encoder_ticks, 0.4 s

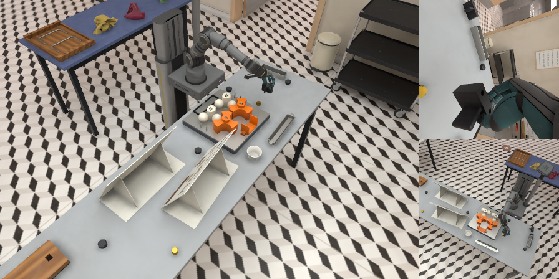R joints 21 26 21 85 40 55 -127, 578 75 157, 50 4 -86, -7 100 0, 17, tips 13 23 104, 20 52 105, 6 53 104. Torso joints 470. Base. Camera 1192 -1293 1334, -41 52 -75, 78 62 1
2285,2341,2288,3012,2502,2672,606,17,13,23,104,20,52,105,6,53,104,470,0,0,2048

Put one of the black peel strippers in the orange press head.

2379,2178,2279,3167,2567,2716,560,2,15,42,98,18,41,102,5,45,101,470,0,0,2048
